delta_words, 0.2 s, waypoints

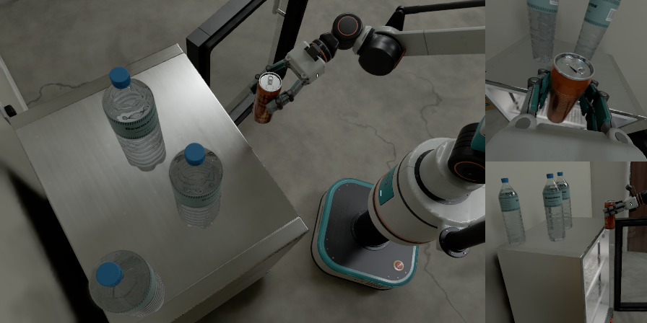R 125 851 542, -76 34 -55, -59 0 81, 58. Camera 1995, 7 92 39, 100 -8 0

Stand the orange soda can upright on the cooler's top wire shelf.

R left 1 down 19 away 1 ccw 1 close 8
